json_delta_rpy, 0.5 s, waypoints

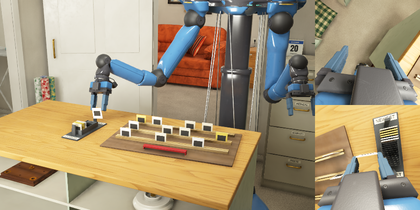R 565 -547 116, 45 7 -89, -11 -98 -13, 49. L 411 343 147, 45 17 -88, 36 -93 0, 94. Base. Camera 1997 205 629, -91 -29 -30, -31 95 1

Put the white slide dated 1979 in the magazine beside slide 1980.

{"right": {"position": {"x": 16.5, "y": -63.6, "z": -6.5}, "rotation": {"roll": -0.2, "pitch": 0.2, "yaw": -0.3}, "grip": 0.47}, "left": {"position": {"x": 0.0, "y": 0.1, "z": 0.0}}, "base": {"forward": 0.2, "left": -0.1, "turn_left": 0.0}}
